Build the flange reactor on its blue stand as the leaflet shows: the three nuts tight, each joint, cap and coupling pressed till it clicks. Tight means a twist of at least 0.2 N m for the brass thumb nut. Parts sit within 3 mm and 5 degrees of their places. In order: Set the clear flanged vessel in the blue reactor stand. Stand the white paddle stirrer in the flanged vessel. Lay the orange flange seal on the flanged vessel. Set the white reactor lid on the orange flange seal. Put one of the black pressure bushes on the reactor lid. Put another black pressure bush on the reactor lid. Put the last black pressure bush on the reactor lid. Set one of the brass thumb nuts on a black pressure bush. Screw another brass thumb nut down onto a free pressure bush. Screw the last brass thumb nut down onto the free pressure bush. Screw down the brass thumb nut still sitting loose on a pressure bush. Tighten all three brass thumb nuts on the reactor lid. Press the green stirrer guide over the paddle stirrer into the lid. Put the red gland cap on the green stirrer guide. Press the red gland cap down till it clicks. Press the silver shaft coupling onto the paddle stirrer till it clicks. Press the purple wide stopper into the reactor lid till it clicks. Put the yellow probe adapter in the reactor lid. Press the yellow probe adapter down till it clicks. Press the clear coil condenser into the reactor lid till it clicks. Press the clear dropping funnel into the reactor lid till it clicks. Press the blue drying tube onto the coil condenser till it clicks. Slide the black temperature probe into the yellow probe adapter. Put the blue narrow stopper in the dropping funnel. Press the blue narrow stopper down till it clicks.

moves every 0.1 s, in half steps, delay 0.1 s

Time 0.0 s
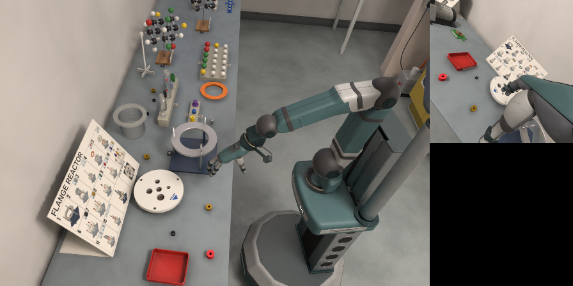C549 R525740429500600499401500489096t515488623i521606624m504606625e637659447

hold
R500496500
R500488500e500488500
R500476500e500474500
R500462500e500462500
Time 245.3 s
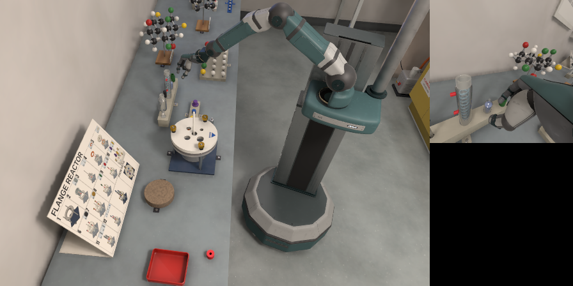C549 R470758597456587477450497586018t515524625i515570626m506543575e571659554

R450526590493522519500
R459520571494518515500
R470514550496512512500
R486508526499506508500
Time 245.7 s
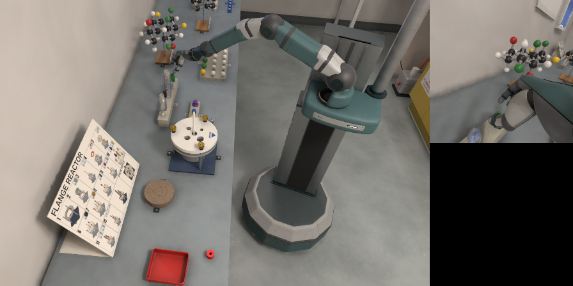C549 R461763612444581480461497592018t515524625i515570626m506543575e567674560

R497502510
R500498502
hold
R500502500
R502514498
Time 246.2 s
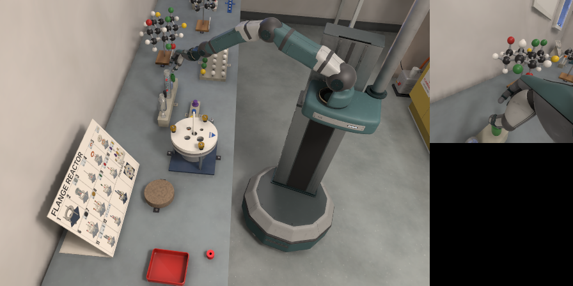C549 R460763613443580480462496593018t515524625i515570626m506543575e567675561

R502528498500500498500
R502540498
R502544500500500498500
R502540500
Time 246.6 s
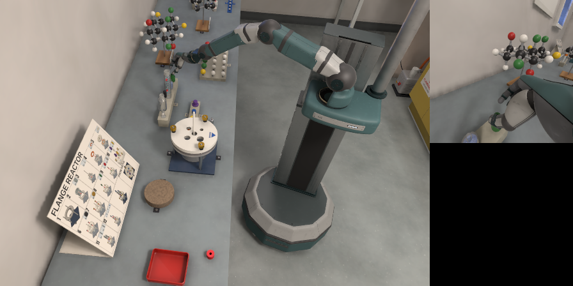C549 R461769613444580480462496592018t515524625i515570626m506543575e566680562

R502532500
R500516500
hold
hold
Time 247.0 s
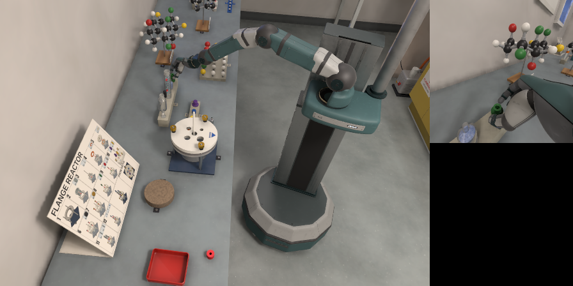C549 R461774613444580480462496592018t515524625i515570626m506543575e566683562

hold
hold
hold
R502500500
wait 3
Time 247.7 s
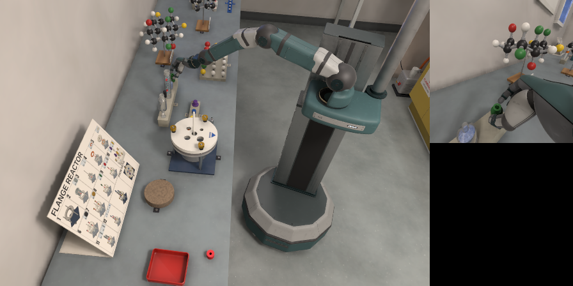C549 R461774613444580480462497592018t515524625i515570626m506543575e566683562

Rt500506500i500494500
hold
Rt500506500i500494500
Rt500505500i500494500
Rt499499500i500493500
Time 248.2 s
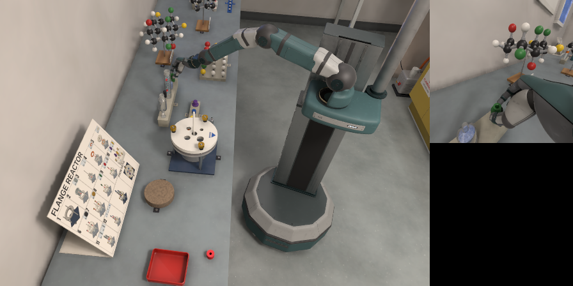C549 R461774613444580480462496592010t516529625i516564626m506543575e566683562

Ri500493500
Ri501492499
Rt500507498i501495498m500500499
Rt501512497i501493497m500500497
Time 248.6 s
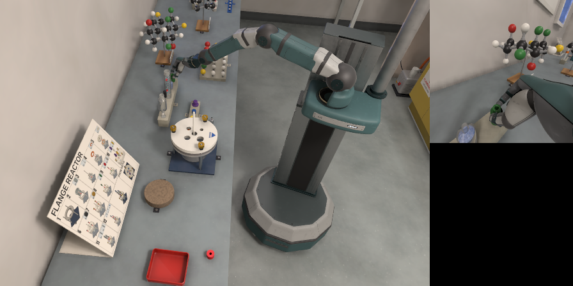C549 R461774613444580480462496592008t515528625i516558626m506543574e566683562

Ri501492497
R500490500i501490497m500500497
R500468500t500509498i502489496m500500497
R503444492t500508498i502490496m500500497
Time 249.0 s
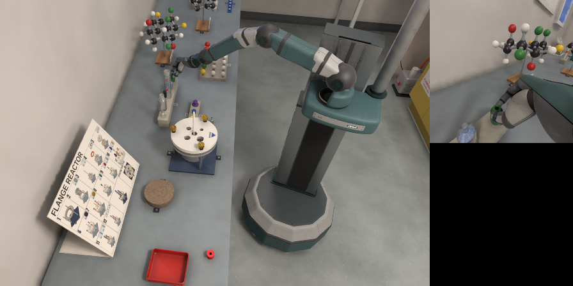C549 R461772613444580480462497592005t515531624i516558626m506544571e566681562

R511428477500498500500t500505499i501494498m500500497
R523426457500496500500t500505499i501496499m500500497
R534432434500494500500i500495499m500500497
R540442419500492500500t501506499i501493498
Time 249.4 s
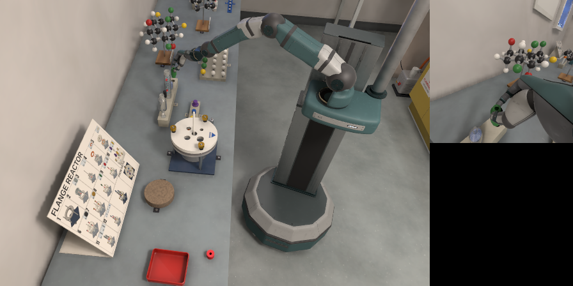C549 R466758605444580479460496592006t515530624i516558626m506544567e570664557

R542450411500490498500t501507498i501492497m500501498
R540456405500490498500t501509498i502491497m500501498
R541458403500490498500t501510498m500501497
R539458401500488500500t501511497i502490496
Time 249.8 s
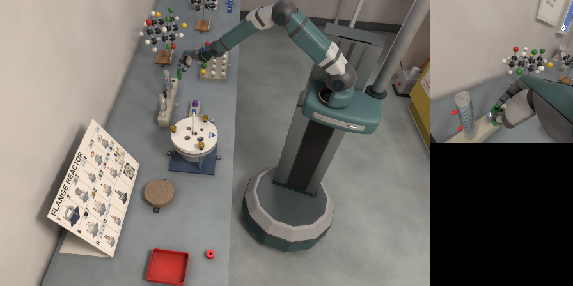C549 R475748587446580475454496589006t515530624i516558626m506545564e577648549

R537458400500488500500
R535460400498486498500
R531458400498486498500
R527458399500484500500
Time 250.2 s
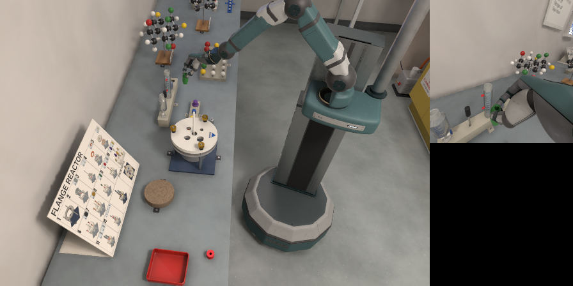C549 R483739567449581471446496584006t515531624i517558625m506545563e585636539

R526458397500484500500
R522458394498484500500
R520458394498482498500
R518458395500482498500
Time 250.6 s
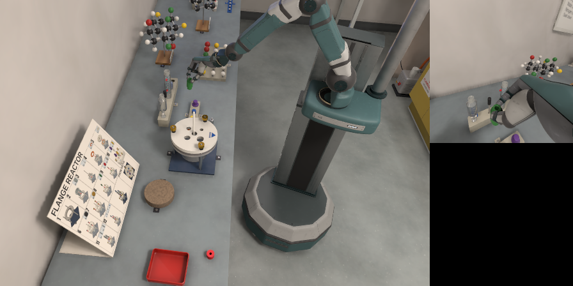C549 R488731547452581465437496577006t515531624i517558625m506545563e593628530

R516460395500480500500
R514460393500480500500
R514458393498480500500
R512458395498480500500
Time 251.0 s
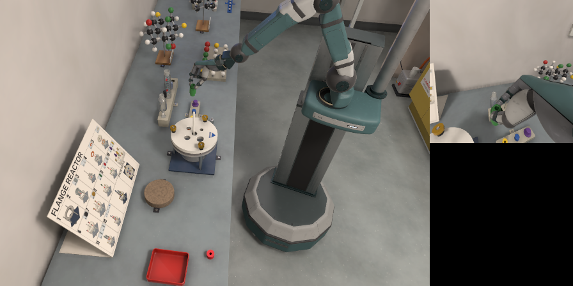C549 R492722526458581459427496568006t515531624i517558625m506545563e602623523

R508458394500480500500
R506460394500478500500
R504462393500480500500
R502470403498482500500
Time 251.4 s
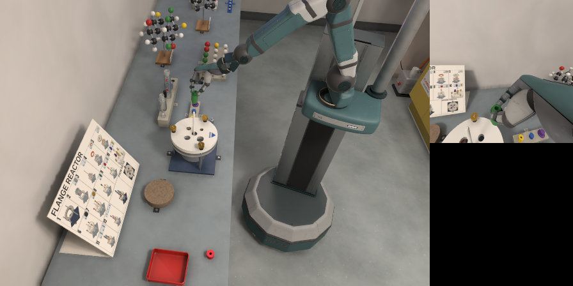C549 R494714505464581453418496556006t515531624i517558625m506545563e607620518

R501480423498486500500
R501490452500490500500
R502496476
Rt502507499i500493498
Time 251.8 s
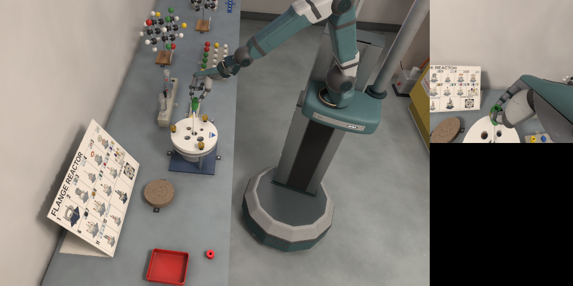C549 R494711494468581451414496550006t515531624i517558625m506545563e608620516

Rt502504499i500495499m500500501
Rm500499502
R496504499t501504499
R492512501498502500500t500504499m500499502
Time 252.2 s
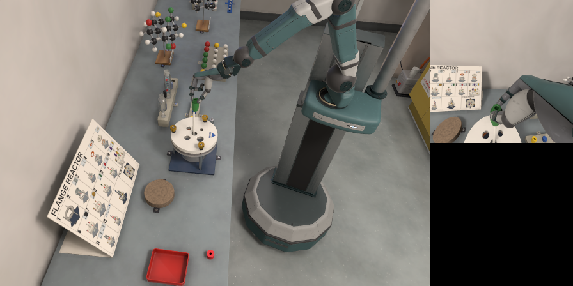C549 R494712493468581450414496550006t516531624i516558626m506544565e608620516

R490518501
R494518501
R498516500
R502516500
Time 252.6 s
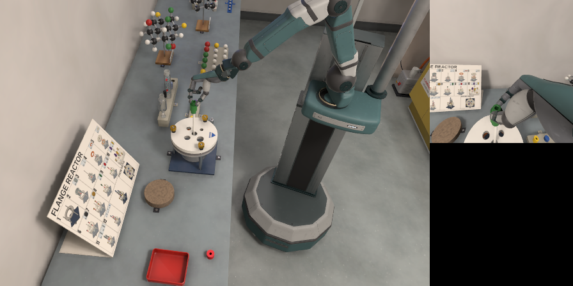C549 R493715493468580450414497551006t516531624i516558626m506544566e605622516

R502512500
R500506500
hold
hold
R500522500t500506499i501493498m500500501
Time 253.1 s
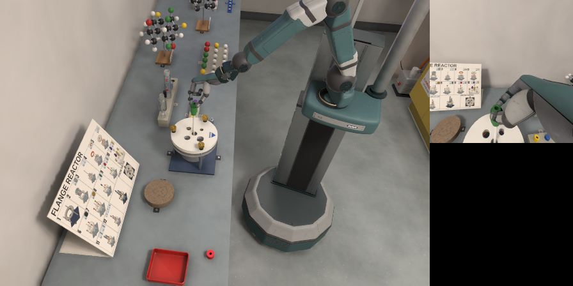C549 R493717493468580450414497551006t516531624i516558626m506544566e604622516

R500548500t500508498i501491497m500501500
R502568498m500501498
R502576498t501510498i502490497
R504578499m500500498
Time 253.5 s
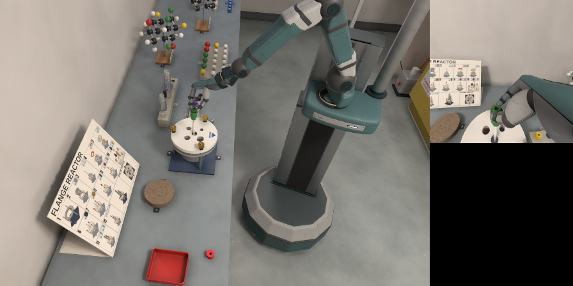C549 R493727493468580450414497551006t515531624i516558626m506545565e596626515

R502576500
R502568500
R502560500
R500546500
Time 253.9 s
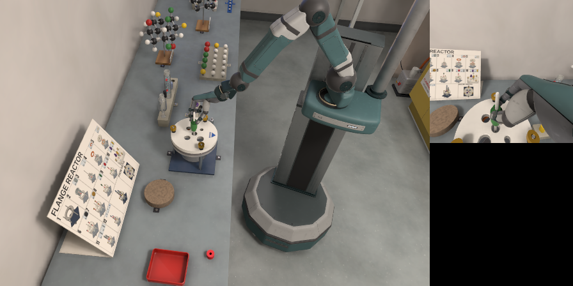C549 R494742493468580450414497551005t516531625i517558626m506545564e587632513

R500534500
R498528500t500510497i501489496m500501499
R496526497502498500500t500509497i501490496
R497530495t499511497i501489496
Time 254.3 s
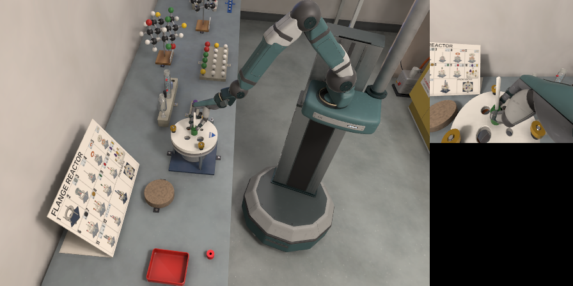C549 R494748493467580450414497551006t517531625i516558626m506545563e583635513

R495536493t499513496i502488495
R495536493t499515496i502486495
R495536493t498517495i502484494
Rt498518494i502482493
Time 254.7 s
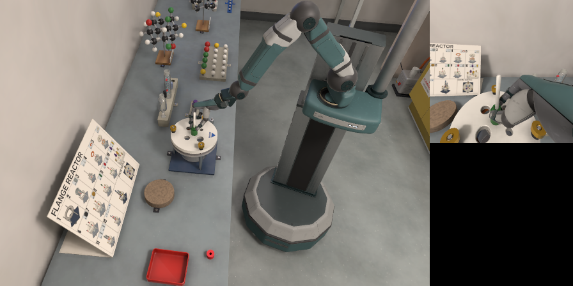C549 R494749493467580450414496550005t518531624i517558625m507546563e582636513

R495536495501500496500t499520493i503480492
hold
Rt499519494i503482493
R497524495t499516496i503485495
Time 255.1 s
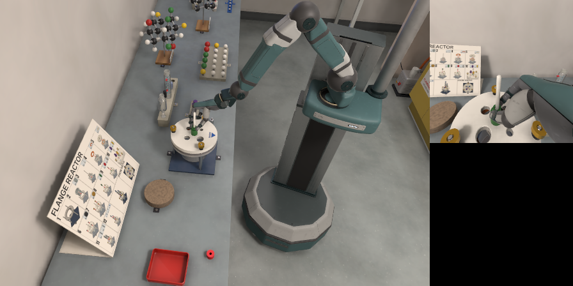C549 R493749493466579450414495550005t518531624i516557625m507546563e582636513

R498512498t498514497i502487496
R498500498t498512497i502488496
R500490500t498511497i501489496
R500488500t499510497
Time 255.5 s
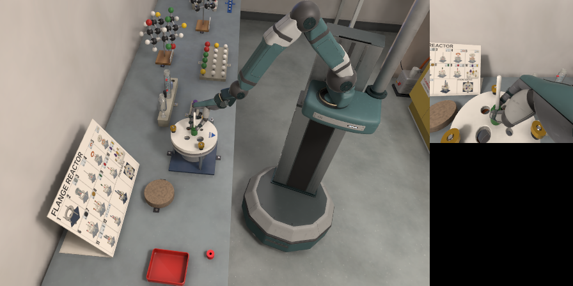C549 R494748493468580450414497550005t517532624i516558626m507546563e584634513

R500490500500500500500i502489497
Rt502509498i502490497
R500494502
R500494502t502507498i501493497
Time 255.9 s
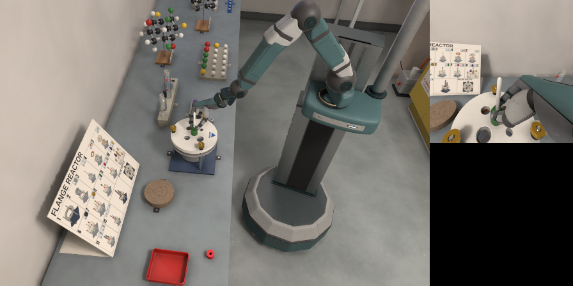C549 R494747493468581450414497550006t515531625i516558626m507546563e584634513

R500494498t500503499i500498499
R500490498t500500499i500502500
R502474500t500498500i500504501
R502456500t500496499i499506500
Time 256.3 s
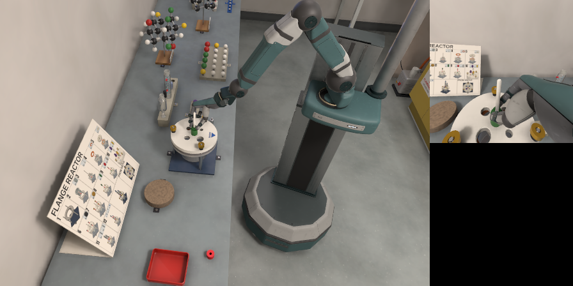C549 R493746493468580450414497550008t515529624i516559625m507546563e586633513

R502438500t500490500i499514500m500498504
R502428498t500493500i499511500m500497505
R502424498m500499505
R500426498i500502500m500500506
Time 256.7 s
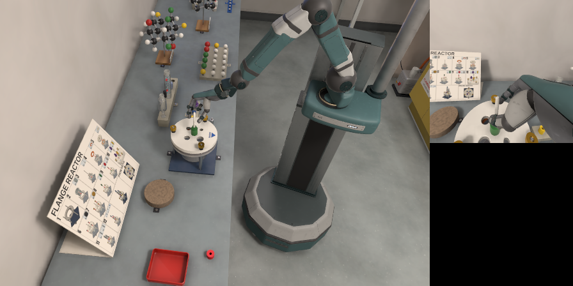C549 R494733493468580450414497550020t515522624i515571626m507543567e596626515

R501438494m500500506
R502456486500498500500m500500505
R505488466500492500500
R506516446502488500500
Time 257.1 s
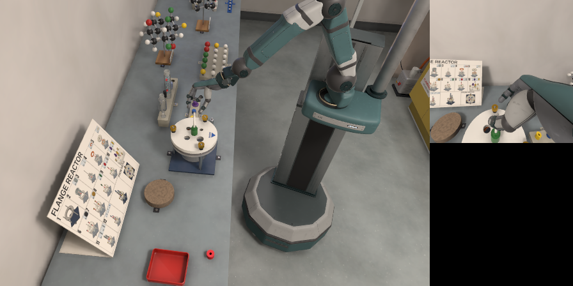C549 R494721491468580450413497549022t515521624i515572626m507543573e602623514

R509540427502484498500
R511548411502482498500
R514554403502480498500
R515552401502480500500m500500501
